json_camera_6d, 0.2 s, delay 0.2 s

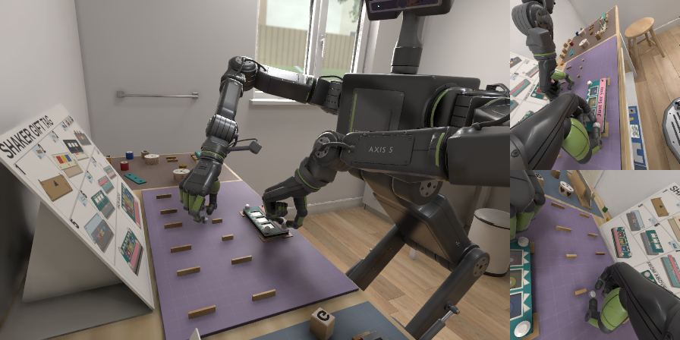R -120 116 704, -5 95 31, -36 27 -89, 9, tips 18 30 106, 17 65 108, 6 44 74, -10 40 66, -22 39 59. L 63 127 660, -4 95 30, 80 21 -57, 2, tips 17 -34 107, 18 -57 108, 7 -45 63, -10 -43 56, -22 -42 51. Base. Camera 345, 5 -95 -31
{"right": {"position": [-0.120, 0.116, 0.704], "rotation": [0.930, 0.162, -0.331, -0.364, 0.271, -0.891], "gripper": 0.009, "thumb": [0.018, 0.030, 0.106], "index": [0.017, 0.065, 0.108], "middle": [0.006, 0.044, 0.074], "ring": [-0.010, 0.040, 0.066], "little": [-0.022, 0.039, 0.059]}, "left": {"position": [0.063, 0.127, 0.660], "rotation": [0.604, -0.212, 0.768, 0.796, 0.211, -0.567], "gripper": 0.002, "thumb": [0.017, -0.034, 0.107], "index": [0.018, -0.057, 0.108], "middle": [0.007, -0.045, 0.063], "ring": [-0.010, -0.043, 0.056], "little": [-0.022, -0.042, 0.051]}, "base": [0.000, 0.000, 0.000]}

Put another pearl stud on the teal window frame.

{"right": {"position": [-0.120, 0.123, 0.705], "rotation": [0.930, 0.161, -0.331, -0.364, 0.270, -0.891], "gripper": 0.010, "thumb": [0.018, 0.030, 0.106], "index": [0.017, 0.064, 0.108], "middle": [0.007, 0.044, 0.074], "ring": [-0.010, 0.040, 0.066], "little": [-0.021, 0.039, 0.060]}, "left": {"position": [0.063, 0.127, 0.660], "rotation": [0.604, -0.212, 0.768, 0.796, 0.212, -0.567], "gripper": 0.000, "thumb": [0.018, -0.041, 0.103], "index": [0.019, -0.051, 0.105], "middle": [0.007, -0.045, 0.063], "ring": [-0.011, -0.043, 0.056], "little": [-0.022, -0.042, 0.051]}, "base": [0.000, 0.000, 0.000]}
